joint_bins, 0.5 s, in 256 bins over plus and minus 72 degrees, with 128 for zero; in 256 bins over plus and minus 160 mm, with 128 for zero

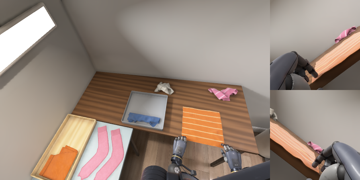R joints 27 55 -102 122 112 79 -67, 373 -163 -1, 70 10 -70, 70 11 71, 14, tips 15 26 125, 16 67 126, 6 44 74, -10 40 66, -22 39 60. L joints -39 -4 -15 119 58 -1 -71, 381 78 -1, 69 -14 -71, -69 14 -71, 14, tips 15 -27 124, 15 -67 125, 7 -44 74, -10 -40 66, -21 -39 59. Torso joints 671. Base. Camera 54 213 972, 58 24 -78, 21 -97 -14

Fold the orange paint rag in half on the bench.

127 128 128 130 127 129 127 14 128 132 127 128 123 126 128 128 128 128 128 128 128 128 128 126 128 128 130 127 128 128 5 128 124 128 128 132 129 128 128 128 128 128 128 128 128 129 128 128 128 128
